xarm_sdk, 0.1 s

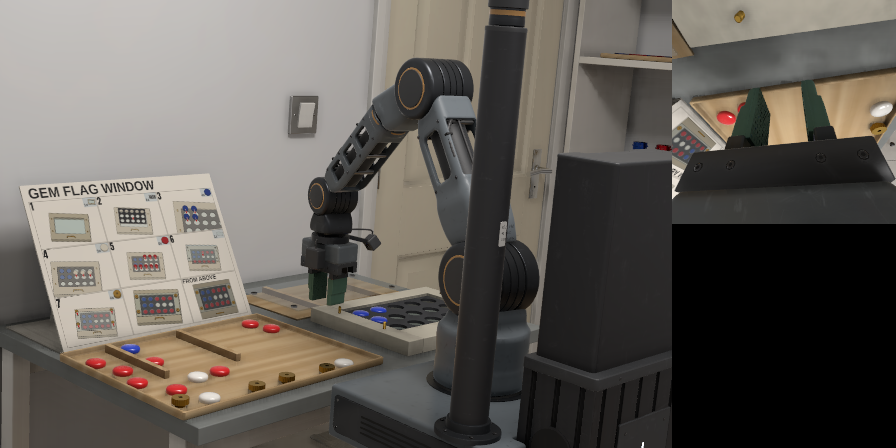R 482 -65 81, 0 0 -100, -100 -8 0, 35. Base. Camera -876 1197 561, 72 -67 -18, -67 -74 7
arm.set_servo_cartesian([482.2, -65.0, 80.9, 179.8, -0.2, -85.4])
arm.set_gripper_position(316)
base.move(0.0, 0.0, 0.0)

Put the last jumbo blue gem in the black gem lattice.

arm.set_servo_cartesian([496.9, -4.5, 80.8, 179.9, 0.3, -86.4])
arm.set_gripper_position(121)
base.move(-0.1, 0.0, 0.0)
